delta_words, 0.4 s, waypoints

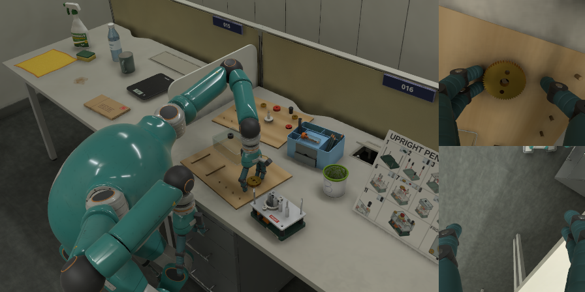R -146 970 874, 0 100 0, 28 0 96, 126, tips 0 -75 146, 12 74 147, -12 74 147. L 39 1170 1362, 1 100 -1, -63 0 -78, 73, tips 0 46 146, 12 -44 147, -12 -44 147. Base. Camera 1196, -4 59 81, 100 7 0

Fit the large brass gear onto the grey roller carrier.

R right 0 L right 6 up 2 away 6 close 1t500500500i500500500m500500500 B500500500
